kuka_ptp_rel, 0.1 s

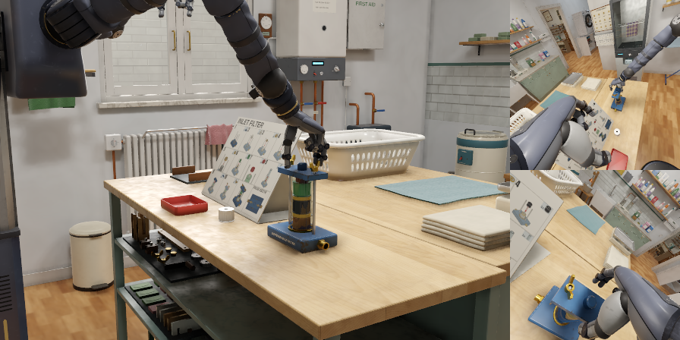R joints -52 120 7 97 46 -13 78, 527 -468 207, 0 0 -100, 100 -8 0, 76, tips 15 1 124, 24 92 125, 6 92 125, -10 40 66, -21 39 60. L joints 95 28 -53 104 100 -85 40, 424 -7 593, -26 -23 -94, -67 75 0, 47, tips 15 -4 125, 15 -89 126, 6 -43 74, -10 -40 66, -21 -39 59. Torso joints 924. Camera -324 -1482 436, 56 81 -19, 82 -57 0

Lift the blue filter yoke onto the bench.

R: PTP_REL {A1 -1.40, A2 -0.67, A3 1.40, A4 -0.29, A5 -0.89, A6 -0.40, A7 0.17}
R: GRIP(76.0)
L: PTP_REL {A1 0.05, A2 -0.02, A3 0.00, A4 0.06, A5 0.00, A6 -0.01, A7 0.09}
L: GRIP(47.5)
